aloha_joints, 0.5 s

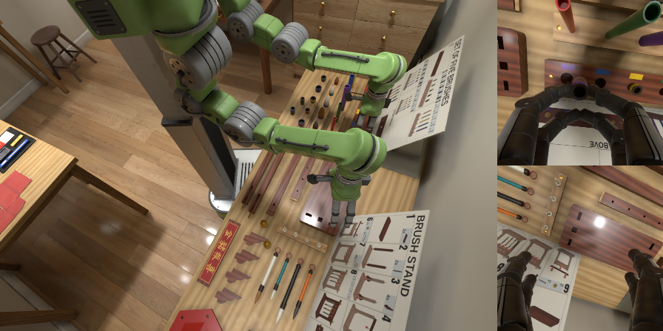R joints 31 -26 91 50 114 154 -7, 412 -401 177, 0 0 -100, 0 100 0, 126, tips 18 -74 147, 18 74 147, -18 74 147, -18 -74 147. L joints -30 23 43 32 41 -121 -36, 553 -70 80, 0 1 -100, 29 96 1, 18, tips 18 15 147, 18 -18 147, -18 -6 143, -18 7 143. Torso joints 727. Base. Camera 279 -664 866, -16 47 -87, 99 7 -15
[-0.517, 0.400, 0.743, 0.562, 0.715, -2.107, -0.626, 0.14, 0.018, 0.015, 0.147, 0.018, -0.018, 0.147, -0.018, -0.006, 0.143, -0.018, 0.007, 0.143, 0.549, -0.448, 1.596, 0.864, 1.997, 2.694, -0.122, 1.00, 0.018, -0.074, 0.147, 0.018, 0.074, 0.147, -0.018, 0.074, 0.147, -0.018, -0.074, 0.147, 0.727, 0.000, 0.000, 0.000]

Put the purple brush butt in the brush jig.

[-0.565, 0.464, 0.652, 0.542, 0.684, -2.033, -0.735, 0.02, 0.018, 0.004, 0.143, 0.018, -0.001, 0.141, -0.018, -0.001, 0.141, -0.018, 0.002, 0.141, 0.548, -0.449, 1.597, 0.864, 1.997, 2.695, -0.122, 1.00, 0.018, -0.074, 0.147, 0.018, 0.074, 0.147, -0.018, 0.074, 0.147, -0.018, -0.074, 0.147, 0.727, 0.000, 0.000, 0.000]
